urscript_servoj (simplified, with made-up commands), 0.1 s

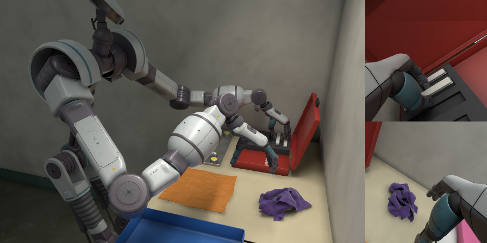R joints 65 25 -50 113 23 -98 55, 695 -17 212, 0 0 -100, 100 0 0, 119, tips 21 -14 152, 30 130 154, 6 130 155. L joints 41 46 -7 76 51 -58 -7, 768 598 58, 5 0 -100, -100 1 -5, 15, tips 21 -41 153, 29 -76 154, 6 -76 154. Torso joints 509. Base. Camera 785 -1063 802, -30 87 -38, 94 33 0
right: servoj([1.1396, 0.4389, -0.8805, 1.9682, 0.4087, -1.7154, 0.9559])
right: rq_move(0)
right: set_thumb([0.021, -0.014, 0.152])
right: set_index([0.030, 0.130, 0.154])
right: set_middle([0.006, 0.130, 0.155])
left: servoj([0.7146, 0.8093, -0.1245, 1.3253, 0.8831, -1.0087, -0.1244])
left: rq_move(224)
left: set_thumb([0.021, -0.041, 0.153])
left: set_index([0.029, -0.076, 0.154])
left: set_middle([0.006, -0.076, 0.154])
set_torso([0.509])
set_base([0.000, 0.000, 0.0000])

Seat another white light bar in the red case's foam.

right: servoj([1.1414, 0.4375, -0.8808, 1.9660, 0.4088, -1.7156, 0.9552])
left: servoj([0.7177, 0.8094, -0.1259, 1.3234, 0.8839, -1.0116, -0.1251])
left: rq_move(255)
left: set_thumb([0.022, -0.058, 0.148])
left: set_index([0.030, -0.066, 0.150])
left: set_middle([0.006, -0.069, 0.151])
